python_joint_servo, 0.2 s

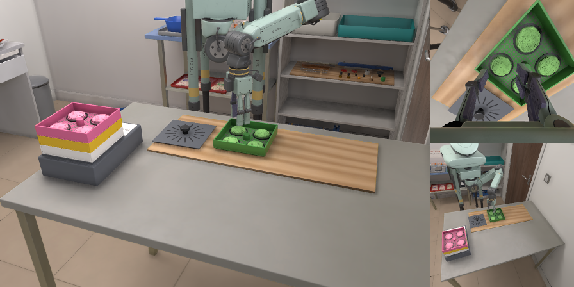R joints -96 113 80 140 68 78 -168, 506 106 77, 0 0 -100, 83 55 0, 56. Torso joints 618. Base. Camera 1719 247 656, -86 -16 -49, -17 99 -2
arm.servo_j([-1.670, 1.967, 1.402, 2.451, 1.193, 1.369, -2.934])
arm.gripper.move(0.056)
torso.move(0.618)
base.move(0.000, 0.000, 0.000)

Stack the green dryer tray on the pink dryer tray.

arm.servo_j([-1.639, 1.959, 1.401, 2.348, 1.179, 1.416, -2.868])
arm.gripper.move(0.030)
